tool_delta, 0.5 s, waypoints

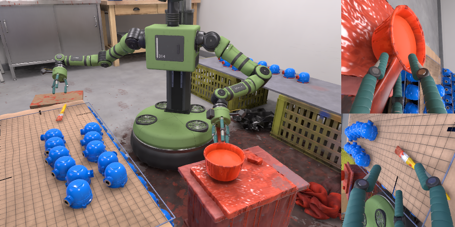R -665 513 1395, 15 59 -80, -90 41 13, 63. L 203 535 852, -6 49 -87, -4 -87 -49, 39. Camera 807, 0 43 90, 100 0 0

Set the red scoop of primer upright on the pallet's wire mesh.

R500500500500500500500 L314542443495462520461
